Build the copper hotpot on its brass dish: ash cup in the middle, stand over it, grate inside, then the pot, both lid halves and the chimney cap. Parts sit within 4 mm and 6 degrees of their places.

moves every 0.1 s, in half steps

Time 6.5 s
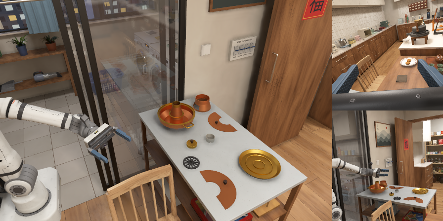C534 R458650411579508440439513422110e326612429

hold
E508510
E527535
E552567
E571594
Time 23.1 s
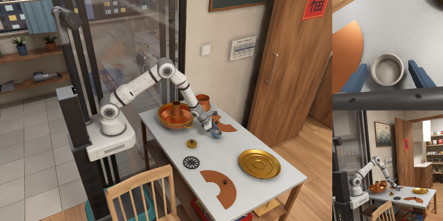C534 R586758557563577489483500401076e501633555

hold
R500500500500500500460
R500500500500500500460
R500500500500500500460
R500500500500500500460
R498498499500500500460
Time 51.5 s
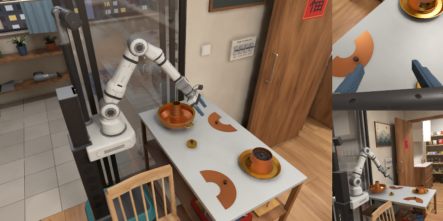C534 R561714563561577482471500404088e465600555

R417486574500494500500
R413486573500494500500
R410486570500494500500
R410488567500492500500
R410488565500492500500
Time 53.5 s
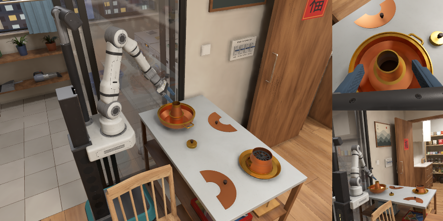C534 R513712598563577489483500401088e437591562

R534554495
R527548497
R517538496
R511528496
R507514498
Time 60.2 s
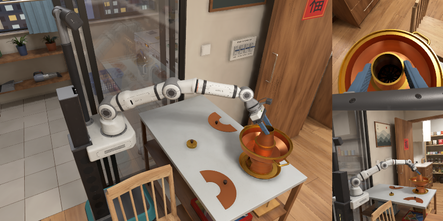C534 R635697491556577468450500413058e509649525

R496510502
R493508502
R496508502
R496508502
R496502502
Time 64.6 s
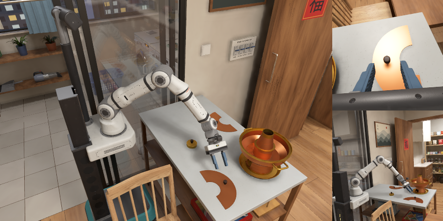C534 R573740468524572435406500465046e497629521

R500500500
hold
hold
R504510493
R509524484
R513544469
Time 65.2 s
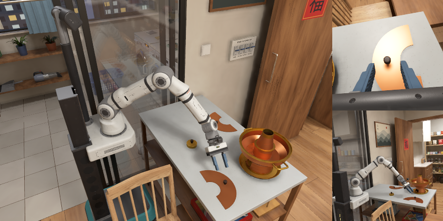C534 R574742466524572435406500465046e499631520

R517558462500502500491
R516560463
R515552471
R508540478
R505530485
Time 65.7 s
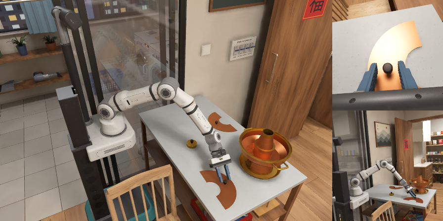C534 R578755458523572435406500466037e505644514

R504516493
hold
hold
hold
R500500500500500500463
hold
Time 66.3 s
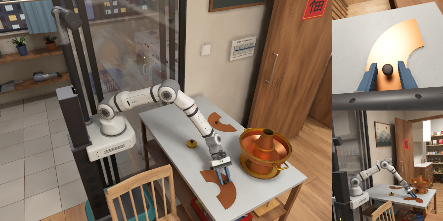C534 R578758457524572435406500466037e505646513

hold
hold
hold
hold
R497492500
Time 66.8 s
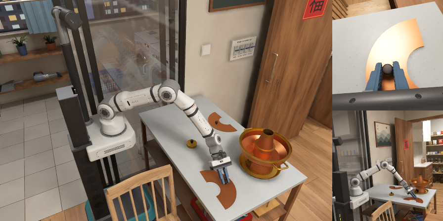C534 R578758457524572435406500466019e505646513

R497480500
R493456505
R482430511500498500500
R468412522500496500500
R451408535500494500500
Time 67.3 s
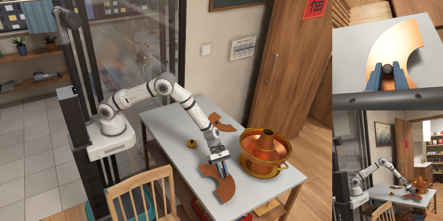C534 R575745459525572435407500464019e500634516

R444412547500490500500
R442418555499486502500
R445420561499482502500
R450422567500478500500
R467422575500472500500
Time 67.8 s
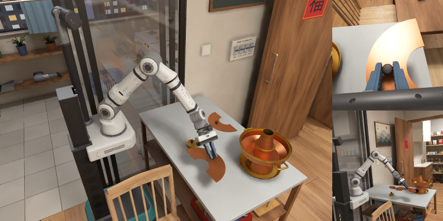C534 R560724474534572439413500451019e481611524

R493420578500466500500
R524420576500464503500
R553424567500466503500
R578432557500468500500
R591440547498472499500
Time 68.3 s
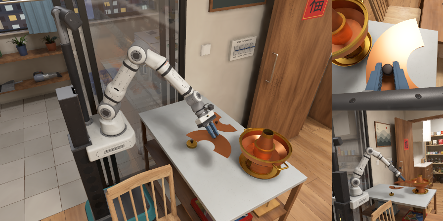C534 R568704492550572452431500428019e469601532

R598448540500474500500
R602452535500478500500
R606456531500480497500
R607460529498480499500
R608462528500482500500
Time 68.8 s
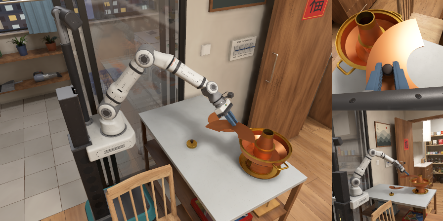C534 R595692501559572463446500416019e478607533

R608466525500484500500
R608474525498484499500
R608480522498486499500
R604490521498488499500
R596498517498488499500
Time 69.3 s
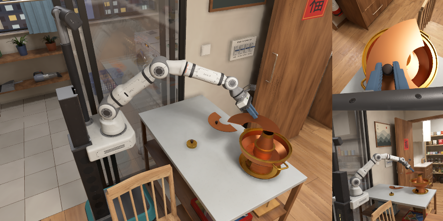C534 R624686508563572471458500409019e496625533

R587510512498490499500
R576520507501494498500
R557528504501496498500
R536526502
R517516502498498499500
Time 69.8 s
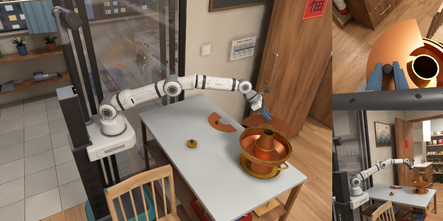C534 R642692510564572475463500407019e511650532

R506506500
hold
hold
hold
hold
R500506500
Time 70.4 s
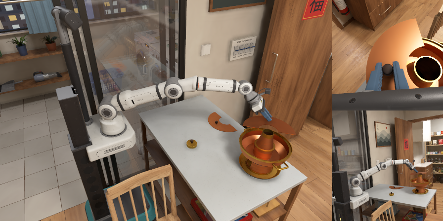C534 R642693510565572475464500407019e512652532

R501518498
R501540498
R503556497498502499500
R501566498
R500566500
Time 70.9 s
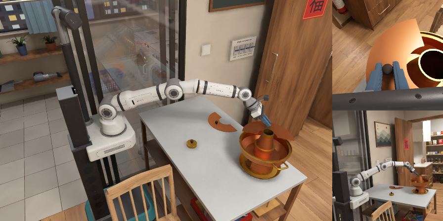C534 R643702510565572474463500407019e512654532

R500554500
R500540500
R499526502
R500522503
R500518503
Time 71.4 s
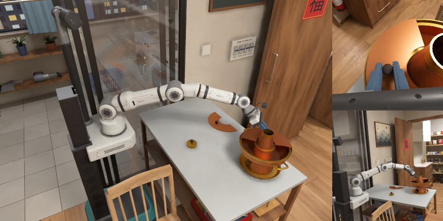C534 R643714510565572474463500407019e514658533

R500516503
R499508502
hold
hold
R500498500500500500513
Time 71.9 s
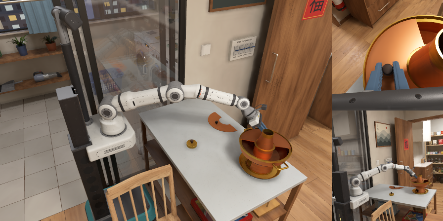C534 R643718510565572474463500407019e514659533

hold
hold
hold
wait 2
R498492499
R498480499
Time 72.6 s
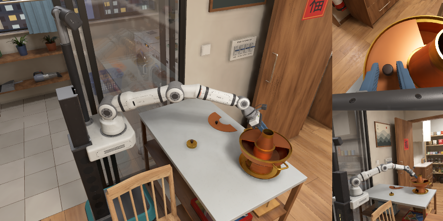C534 R643717510565572474463500407032e514658533

R490464502
R472454510
R455460530500502500514
R444480555500504500500
R445508579502506501500
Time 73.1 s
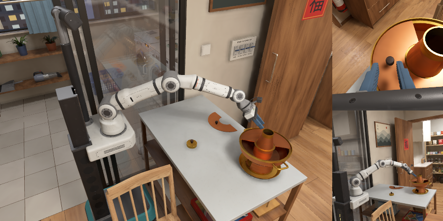C534 R635708516565571473462500408036e507642536

R448526590502506501500
R450536594500506500500
R452538596500506500500
R452538596500508500500
R449538593502508501500
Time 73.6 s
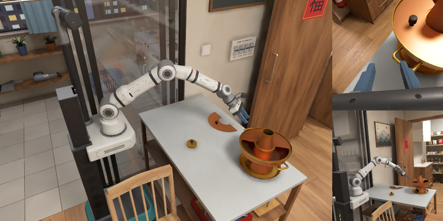C534 R622717541563571470456500410046e502633550

R446538593502506501500
R443536591500506500500
R440536591500508500500
R440536591502508501500
R438536589502506501500
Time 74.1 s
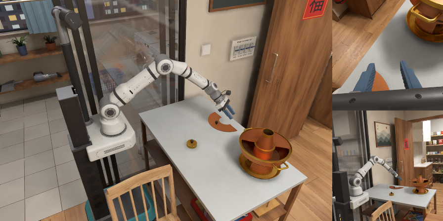C534 R607726565561572466451500413046e498631564

R437536585499506502500
R434536586499506502500
R432536584500506500500
R432534579502506501500
R436532571502506501500
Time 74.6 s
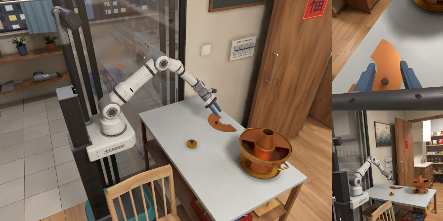C534 R589736587559572462446500416046e493632578

R447526558
R463518539500504500500
R480510520
hold
hold
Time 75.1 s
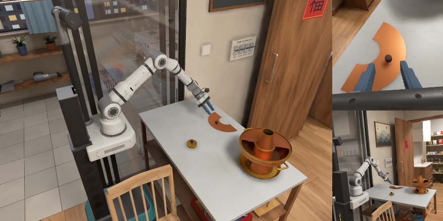C534 R581740597558572461444500417046e490633585

R500498500
hold
R503504497
R511516491
R522534484
R532552475
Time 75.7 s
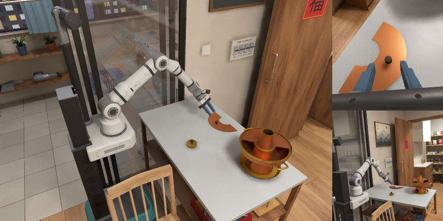C534 R582742596558572461444500417046e492636584

R536560473500500500491
R531556477
R523546483
R518536489
R511524494
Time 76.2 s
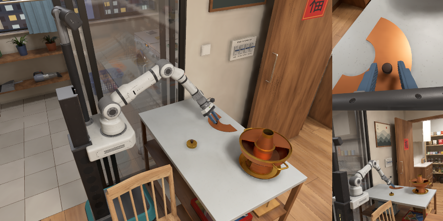C534 R590757590557572461444500417037e499647583

hold
R498502499
hold
hold
hold
R500498500500500500463
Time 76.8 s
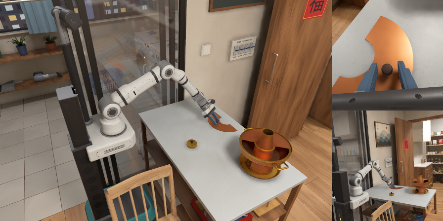C534 R591758589557572461444500417037e500648583

hold
hold
hold
hold
hold
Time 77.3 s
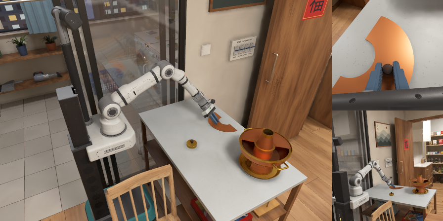C534 R591758589558572461444500417019e500648583

R498498499
R498488499
R501472498
R510444495501498496500
R523422488504494493500
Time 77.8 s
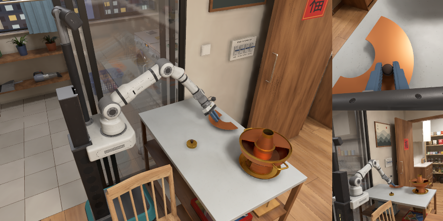C534 R592753589558571461444500417019e499645582

R542414476509488487500
R560418465513484482500
R568424453514480481500
R567430444514478483500
R561434436516476488500
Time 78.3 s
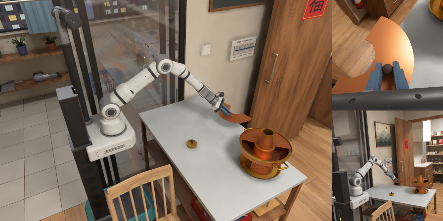C534 R608731577573565481461518410019e498633568

R555436431515476492500
R547436424512476495500
R541436422511476496500
R535436419508476497500
R534436418507478495500
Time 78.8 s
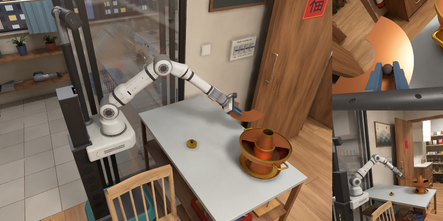C534 R620715557577563505482529406019e497626549

R533434420505478494500
R531428421504476490500
R528428419502476489500
R524430417501476490500
R518436415498476493500
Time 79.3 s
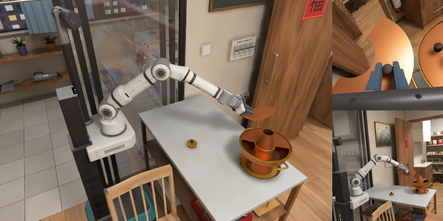C534 R627697536578557524506532405019e496625533

R514440411495478496500
R507446406491478498500
R501454401490480499500
R498466395488484505500
R495474393485488508500
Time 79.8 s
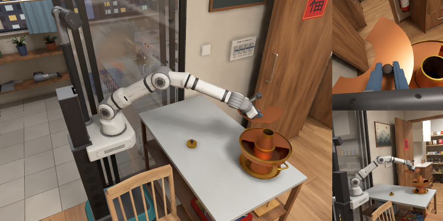C534 R628686510572561532522524405019e497630518

R494484391481494510500
R496490388481498510500
R500496387478504507500
R505508385478508504500
R507520400479510500500
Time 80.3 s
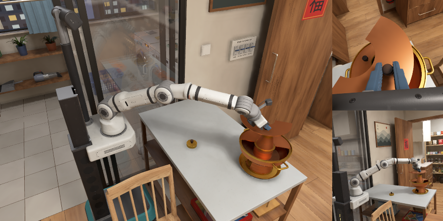C534 R628685483567571521521509403019e502643506

R508534420483508498500
R508534451489506498500
R504528480
R500514497
hold
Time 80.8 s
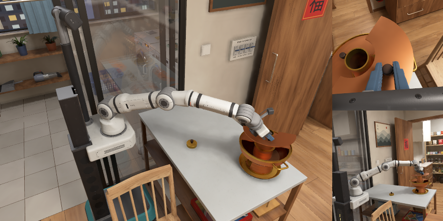C534 R629693471569572511517500401019e503651502

hold
hold
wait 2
R500508500
R500520500
R502540501
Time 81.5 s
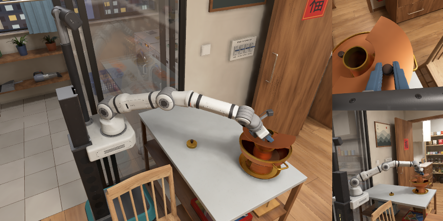C534 R629695471568572512517500401019e503651502

R502556501
R502566501
R500566500
R498554499
R498538499
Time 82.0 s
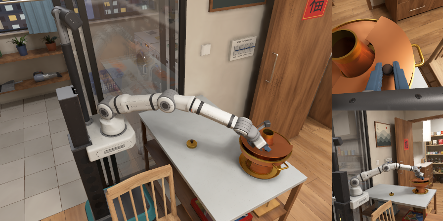C534 R629710472569572512517500401019e505654502

R498528499
R498524499
R497518497
R497514497
hold
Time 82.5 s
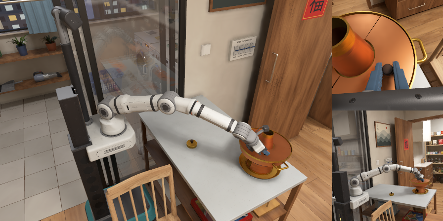C534 R629717471569572512517500401019e505656501

hold
hold
R500500500500500500513
hold
hold
hold
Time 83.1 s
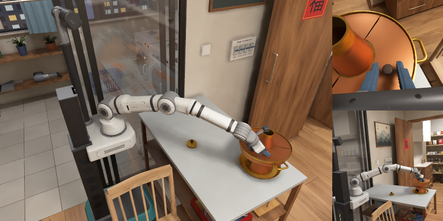C534 R629717471569572512517500401032e505656501

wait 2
R500492500
R500480500
R495466503
R485456508500498500500
R469458518500496500514
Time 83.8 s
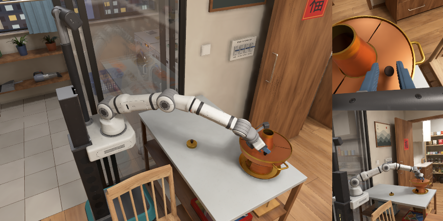C534 R628711472568572512517500401032e504652502

R451472529500494500500
R433490540500492500500
R421502548500488500500
R413512552500488500500
R409520553500488503500
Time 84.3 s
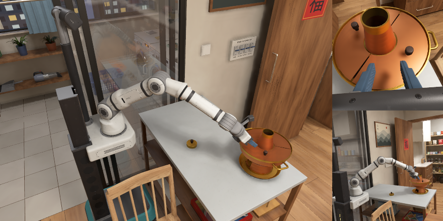C534 R613708481568571517524500403046e492629507

R406524556500486503500
R406526556500486500500
R406526556500484500500
R406526556500484503500
R408528558500484503500
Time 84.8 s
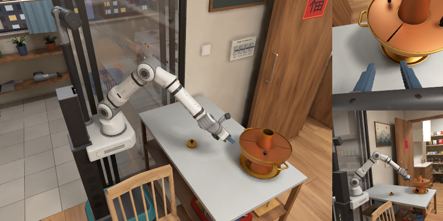C534 R585715497565572525537499407046e481614512

R408530558502484501500
R408532558502482501500
R409532556500480500500
R411534557500480500500
R409536559502478501500
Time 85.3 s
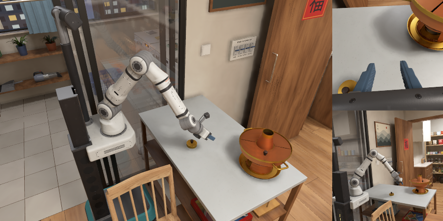C534 R561723512560572535551499414046e473607515

R411540557500476503500
R413544557499474502500
R419548554500472500500
R428552549500470500500
R444546537502472501500
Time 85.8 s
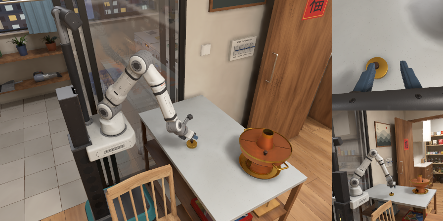C534 R539734527550572548570499428046e474608515

R466534524502480501500
R482520511500488500500
R493510505
hold
R500500500
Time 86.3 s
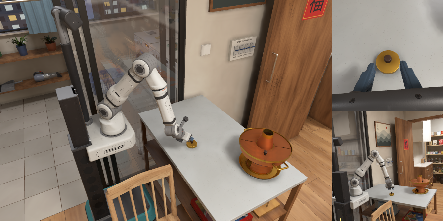C534 R534740530545572553577500436046e477610513

hold
R503502503
R506510508
R514524517
R522538527
R522546530502500501491
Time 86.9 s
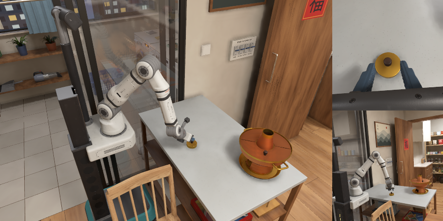C534 R537744534545572553577500436046e482614514

R519546524
R514538517500500500500
R509530514
R506520508
hold
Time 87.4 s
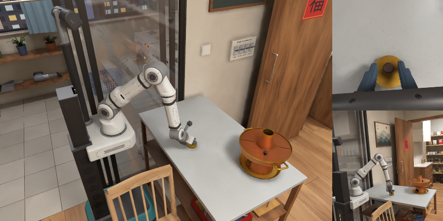C534 R540754538544572554577500436037e490622515

hold
hold
hold
R500500500500500500463
hold
hold
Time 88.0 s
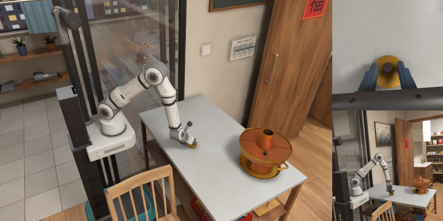C534 R541754538544572554577500436031e490622515

hold
hold
hold
R500492500
R500480500
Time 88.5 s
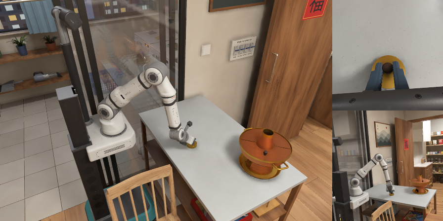C534 R541753538544572554577500436018e490622515

R505458497
R517432493500504500500
R536416483500508500500
R558416473500512500500
R574424464500516500500
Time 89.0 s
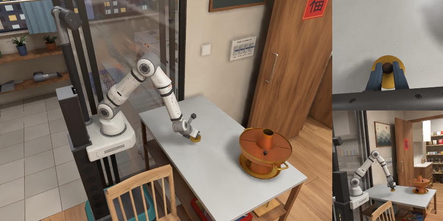C534 R546739536546572552574500433018e480611519

R584430459500518500500
R585432457500520500500
R586432456501520498500
R586432456501520498500
R585434454500520500500
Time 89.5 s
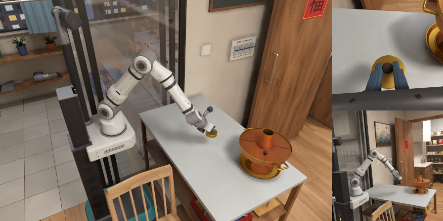C534 R568721525554572544562501422018e477609519

R585434454498520499500
R583432453500520497500
R583432453501520498500
R582432452500520500500
R582432452500520500500
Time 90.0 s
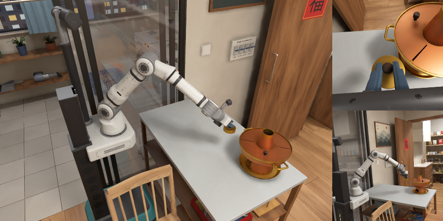C534 R592702511561572532546500411018e481612518

R582432452500520500500
R580432450501520498500
R579432449500520497500
R577434448500522497500
R577442448500522500500
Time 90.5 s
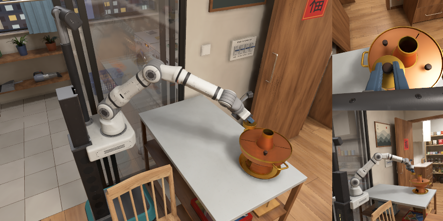C534 R614684498566572520529500404018e489620515

R569466454500518500500
R556498463500514497500
R537520476500510497500
R518528489
R505522497500502500500
